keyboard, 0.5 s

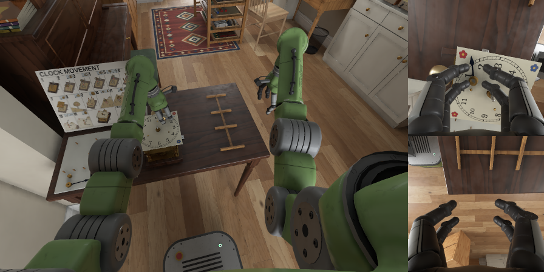R 270 538 536, 0 100 0, -22 0 98, 70, tips 19 -43 147, 18 43 147, -18 43 147, -18 -43 147. L -169 600 519, 16 99 7, 37 0 -93, 23, tips 19 20 146, 18 -20 146, -18 -20 147, -18 20 147. Base. Camera 752, 0 82 57, 100 0 0

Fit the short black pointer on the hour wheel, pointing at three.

R> x1 L> a10 r11 s4 k1 e6 j3
